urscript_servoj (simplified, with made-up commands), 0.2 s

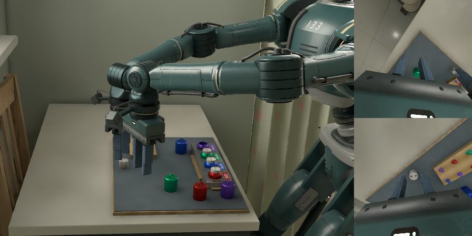R joints 82 -3 -98 41 -90 79 -111, 580 -6 56, -1 0 -100, -43 -90 0, 36. L joints 92 36 -102 80 -86 79 -112, 541 210 116, 0 0 -100, 42 -91 0, 31. Torso joints 356. Base. Camera 625 1305 622, -13 -93 -33, -99 12 5
right: servoj([1.4232, -0.0451, -1.7065, 0.7089, -1.5663, 1.3805, -1.9304])
right: rq_move(171)
left: servoj([1.6115, 0.6326, -1.7873, 1.3928, -1.5039, 1.3866, -1.9585])
left: rq_move(183)
set_torso([0.356])
set_base([0.000, 0.000, 0.0000])

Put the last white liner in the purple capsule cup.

right: servoj([1.4144, -0.0428, -1.7106, 0.7153, -1.5705, 1.3715, -1.9247])
